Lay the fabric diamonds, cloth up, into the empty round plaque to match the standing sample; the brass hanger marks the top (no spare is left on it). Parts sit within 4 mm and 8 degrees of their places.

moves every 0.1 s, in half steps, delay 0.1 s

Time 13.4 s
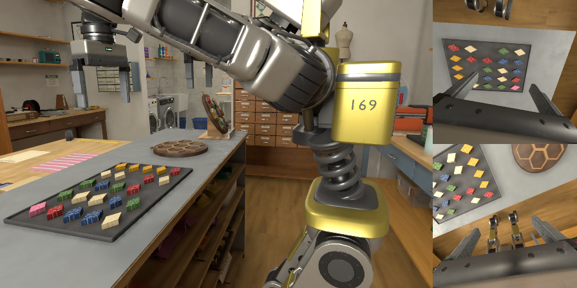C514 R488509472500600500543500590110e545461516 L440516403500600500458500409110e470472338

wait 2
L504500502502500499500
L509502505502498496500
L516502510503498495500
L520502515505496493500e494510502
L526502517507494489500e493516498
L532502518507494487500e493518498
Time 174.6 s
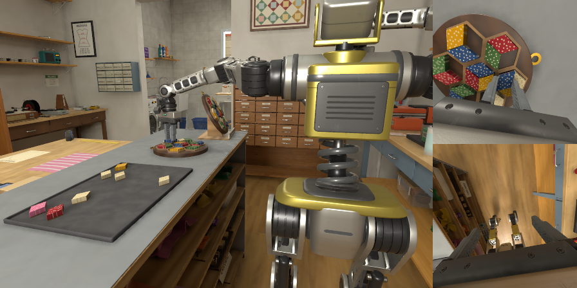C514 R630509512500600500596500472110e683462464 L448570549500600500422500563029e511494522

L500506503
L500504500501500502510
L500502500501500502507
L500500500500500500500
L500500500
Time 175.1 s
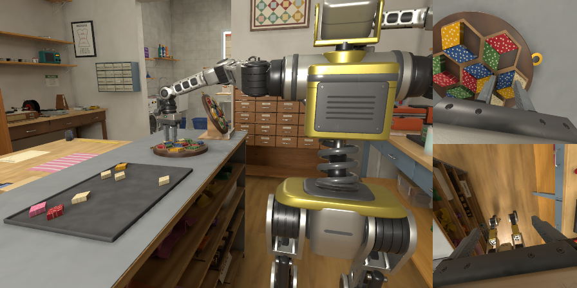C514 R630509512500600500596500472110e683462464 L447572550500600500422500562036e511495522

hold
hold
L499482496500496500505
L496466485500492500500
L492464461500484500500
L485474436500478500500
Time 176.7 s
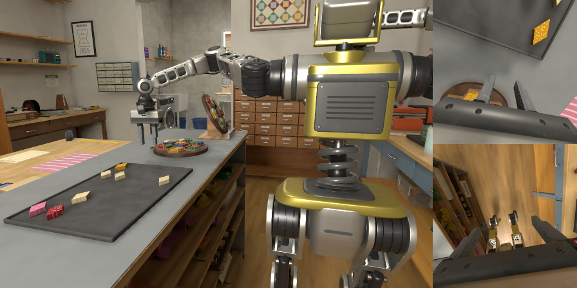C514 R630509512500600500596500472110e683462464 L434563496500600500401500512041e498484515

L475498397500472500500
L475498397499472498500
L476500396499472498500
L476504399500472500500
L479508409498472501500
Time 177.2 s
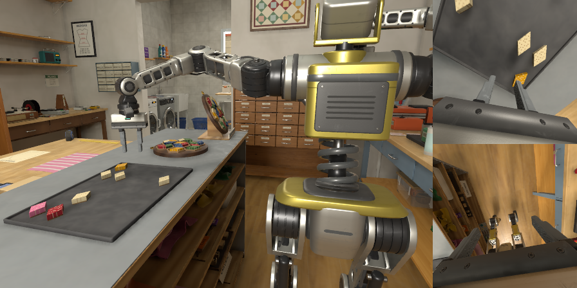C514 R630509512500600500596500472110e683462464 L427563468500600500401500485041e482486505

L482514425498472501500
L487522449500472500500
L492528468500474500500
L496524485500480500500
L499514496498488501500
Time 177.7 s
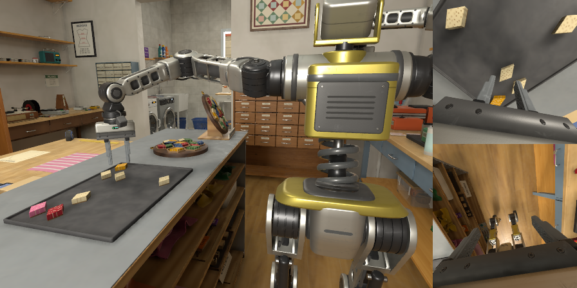C514 R630509512500600500596500472110e683462464 L423568453500600500408500461041e474490498

L501508502
hold
hold
hold
hold
L500514497500498500500
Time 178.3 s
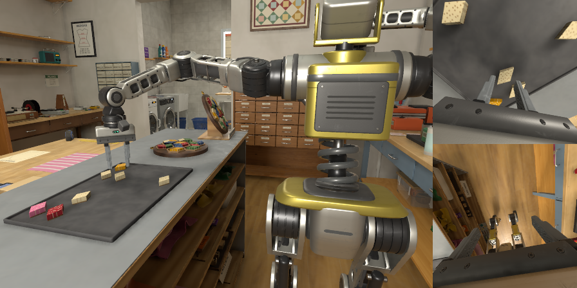C514 R630509512500600500596500472110e683462464 L423569453500600500409500458041e474490498

L502528496500496500500
L500530497
L500524500500500500493
L500516500
hold
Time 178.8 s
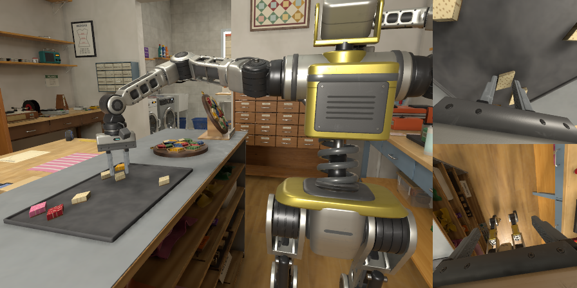C514 R630509512500600500596500472110e683462464 L424576452500600500410500457034e473491496

L500502500
L501500502500500500486
hold
L500496500
L500480500
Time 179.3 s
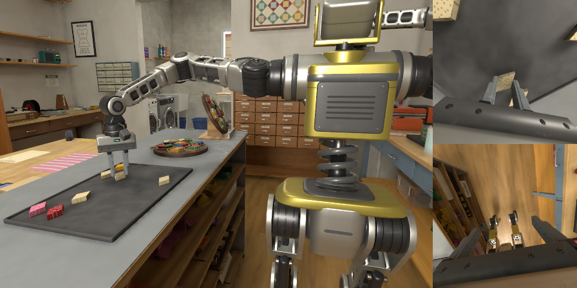C514 R630509512500600500596500472110e683462464 L424576452500600500410500457029e473491496

L502460506
L510450525
L520450551500502500500
L531460578
L536472594500502500500
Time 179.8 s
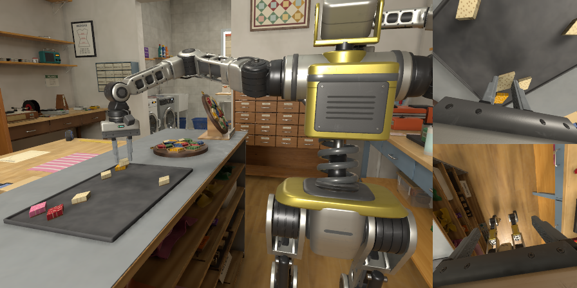C514 R630509512500600500596500472110e683461464 L428564462500600500409499458029e482486505

L540484601
L539492604502502499500
L539494604502504499500
L542494604
L542494604500502500500
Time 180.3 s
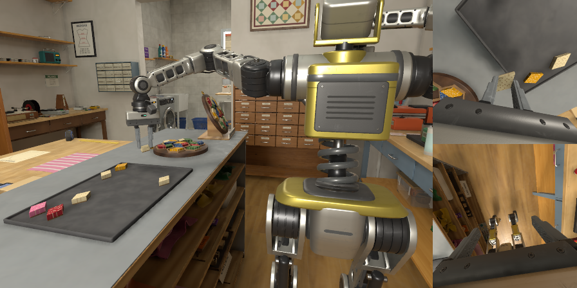C514 R630509512500600500596500472110e683461464 L439561490500600500408500460029e502483517

L539496604500502500500
L539498604
L540500601502502499500
L535504592502504499500
L529512579
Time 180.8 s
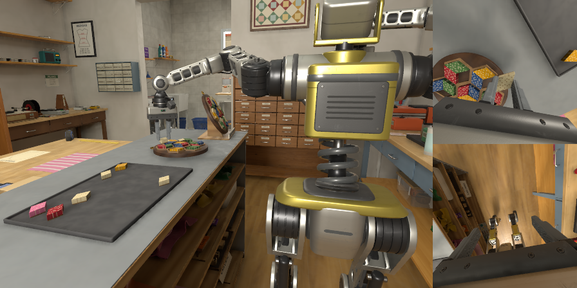C514 R630509512500600500596500472110e683461464 L449561517500600500408500462029e518484522

L521520555500502500500
L513526536500502500500
L505524516
L501516504
L500508500
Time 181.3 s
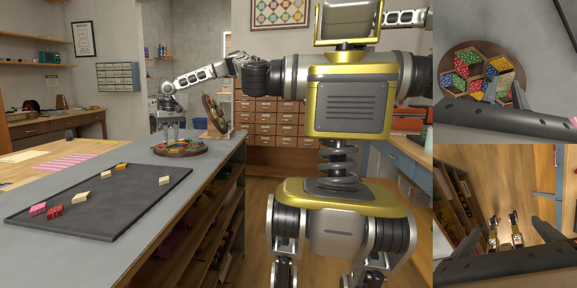C514 R630509512500600500596500472110e683462464 L453566525500600500407500463029e521488524

hold
hold
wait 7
L497506500500502500500
L496514498
L497518500
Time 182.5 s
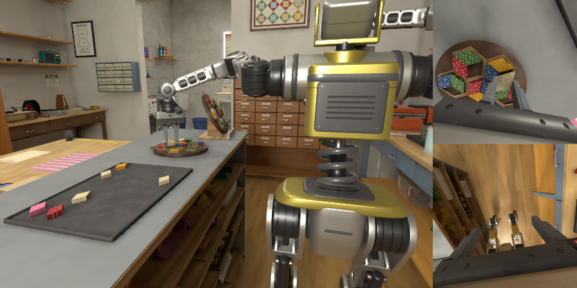C514 R630509512500600500596500472110e683462464 L452568525500600500407500464029e520489524

L500516500
L502512499
L503508498
L503506500
L501506502500500500510
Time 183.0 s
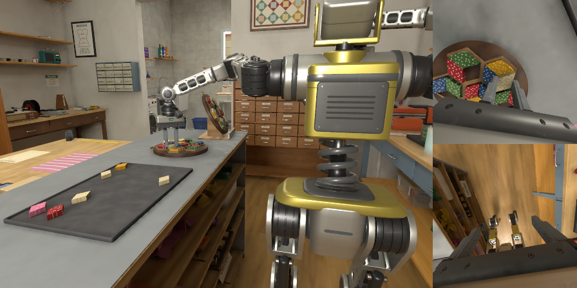C514 R630509512500600500596500472110e683462464 L453571525500600500407500464029e520490524

L500504500500500500507
hold
hold
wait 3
L501480494500502500505
L502464483
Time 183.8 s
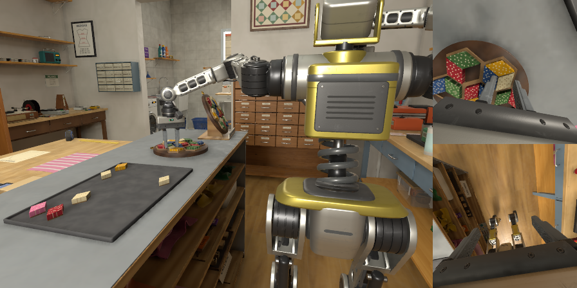C514 R630509512500600500596500472110e683462464 L453571525500600500407500464037e520490524

L506464457500502500500
L508474427500504500500
L509482406500506500500
L511488392500506500500
L513494388500506500500
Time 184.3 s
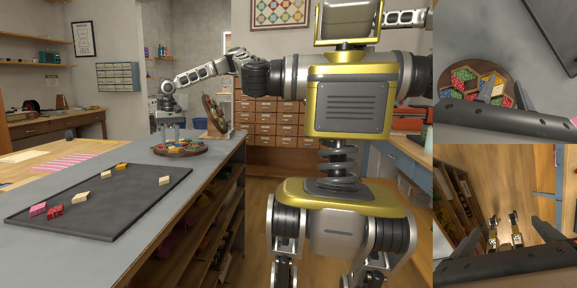C514 R630509512500600500596500472110e683462464 L454564508500600500405500468041e520483522

L513496388e466478486
L512498386497504500500e456480484
L513498388499506498500e451484483
L511496389500506500500
L510496387500506500500
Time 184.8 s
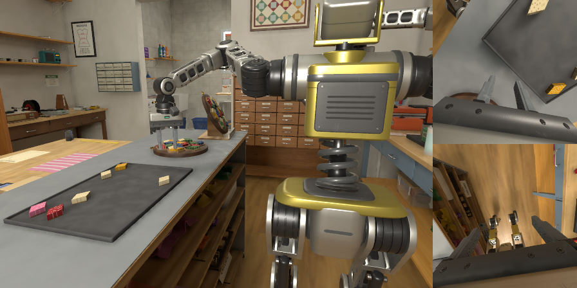C514 R630509512500600500596500472110e683462464 L458563477500600501404500472041e507478517

L512500386497506500500
L511502389497506500500
L511508402500506500500
L510514416500506500500
L507522441
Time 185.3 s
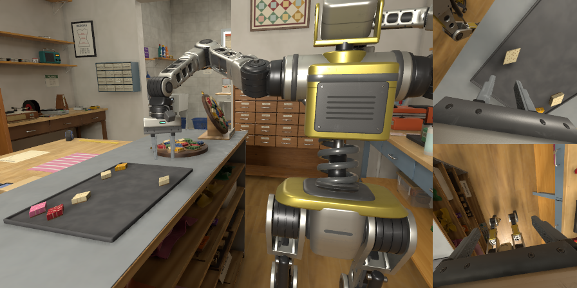C514 R630509512500600500596500472110e683462464 L460564449500600501403500477041e487480507

L504526463497504500500
L502524483498504501500
L501516494500504500500
L500508500
hold
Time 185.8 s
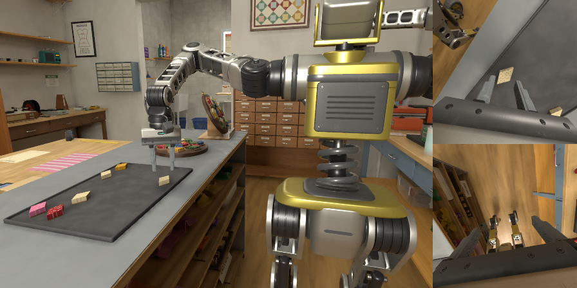C514 R630509512500600500596500472110e683462464 L461569442500600500402500480041e482483503

hold
hold
hold
L500516500
L502530499500498500500
L502532499
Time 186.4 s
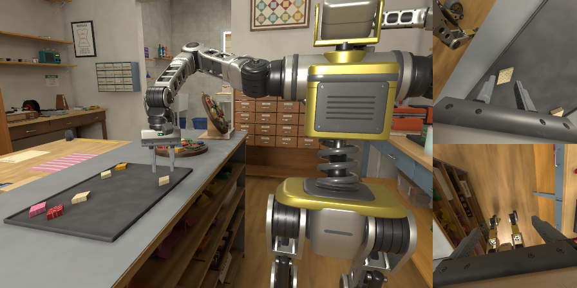C514 R630509512500600500596500472110e683462464 L461571442500600500402500480041e480483502

L500526500500498500493
L500516500
hold
hold
L500500500500500500486
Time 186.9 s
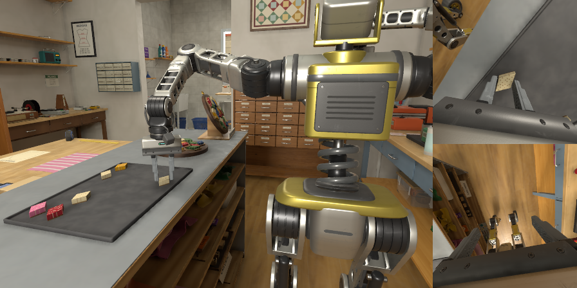C514 R630509512500600500596500472110e683462464 L461576442500600500402500479034e479484501

hold
L500496500
L500480500500502500500
L499460506498506501500
L503450526498512501500
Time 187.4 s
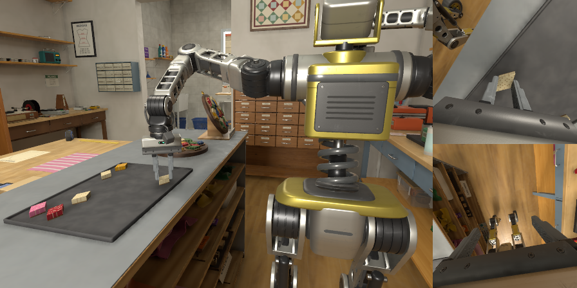C514 R630509512500600500596500472110e683462464 L461573442500600500402500480029e481483503

L507450553500518500500
L509462579502520499500
L512476598500520500500
L513486607500520500500
L513492610500520500500
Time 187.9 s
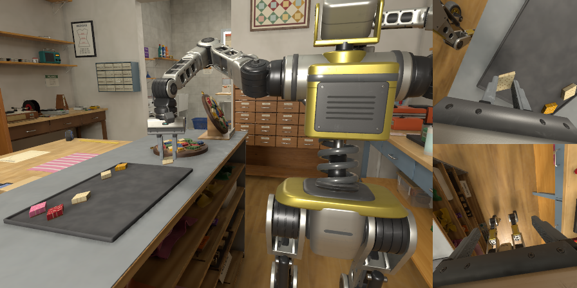C514 R630509512500600500596500472110e683462464 L463563461499600500400499497029e504476515

L512496608502520499500
L512496608502520499500
L510496609502520499500
L513496610500522500500
L513496610500522500500
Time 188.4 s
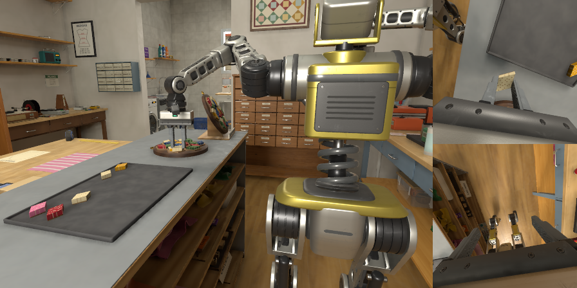C514 R630509512500600500596500472110e683462464 L467562490500600500401500516029e526476520

L512496608500520500500
L512496608502520499500
L513496610502520499500
L511496611503520500500
L512496608501520502500
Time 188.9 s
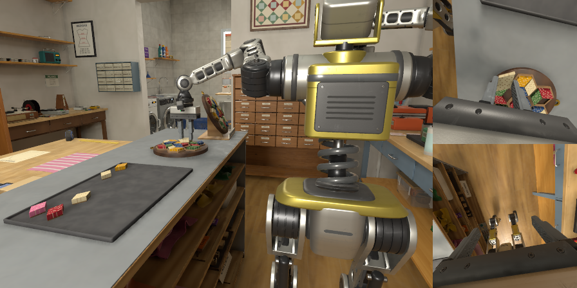C514 R630509512500600500596500472110e683462464 L471561519500600499406500534029e538479522

L512498608501520502500
L513500607502520499500
L510508597502520499500
L508514581500520500500
L506522556501520502500
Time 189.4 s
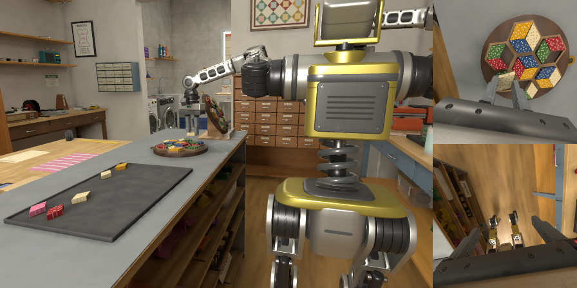C514 R630509512500600500596500472110e683462464 L474561547500600499414500551029e539486523

L503526533503520500500e485510504
L500524516502514499500
L498516504500508500500
L500508500500504500500
hold
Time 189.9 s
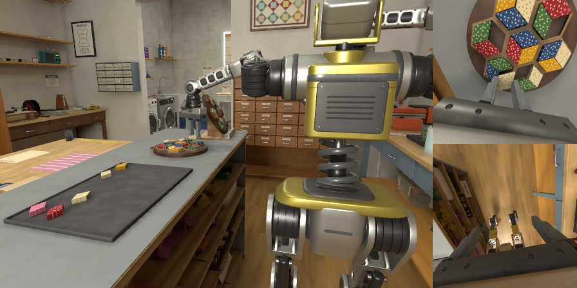C514 R630509512500600500596500472110e683462464 L475567553500600500422500562029e536488524

L499500498
hold
hold
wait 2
L498506501
L500514503500502500500
